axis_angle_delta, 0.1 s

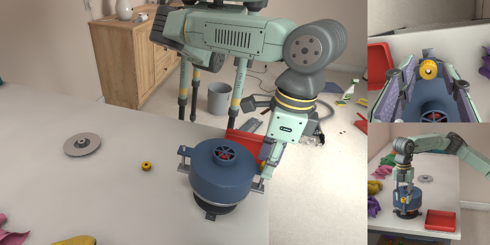R 735 257 151, 0 0 -100, 100 -9 0, 41. Base. Camera 1104 176 489, -77 -23 -59, -32 95 4

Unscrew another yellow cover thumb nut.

position: 0.0 0.0 -0.1; rotation: 0.19 -0.13 0.97 0.1; gripper: 3.2
base: 0.0 0.0 0.0
